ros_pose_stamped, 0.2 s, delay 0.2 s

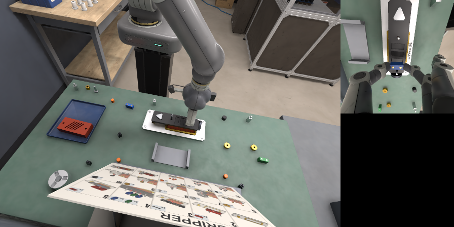R 369 291 95, 1 0 -100, -100 -5 -1, 30, tips 0 -29 175, 30 101 174, 0 24 177, -30 94 176. Base. Camera 783 260 641, -59 -7 -80, -24 97 9
pose: {position: {x: 0.3687, y: 0.2911, z: 0.0952}, orientation: {x: -0.726, y: 0.688, z: -0.003, w: 0.001}}
gripper: {position: 0.0301}
thumb: {thumb_x: 0.0000, thumb_y: -0.0291, thumb_z: 0.1751}
index: {index_x: 0.0303, index_y: 0.1015, index_z: 0.1743}
middle: {middle_x: 0.0000, middle_y: 0.0243, middle_z: 0.1774}
ring: {ring_x: -0.0303, ring_y: 0.0942, ring_z: 0.1759}
base: {forward: 0.0000, left: 0.0000, turn_left: 0.000}

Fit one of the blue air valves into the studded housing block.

pose: {position: {x: 0.3686, y: 0.2912, z: 0.0894}, orientation: {x: -0.729, y: 0.685, z: 0.001, w: -0.004}}
gripper: {position: 0.0151}
thumb: {thumb_x: 0.0000, thumb_y: -0.0161, thumb_z: 0.1710}
index: {index_x: 0.0303, index_y: 0.1075, index_z: 0.1700}
middle: {middle_x: 0.0000, middle_y: 0.0028, middle_z: 0.1699}
ring: {ring_x: -0.0303, ring_y: 0.0943, ring_z: 0.1758}
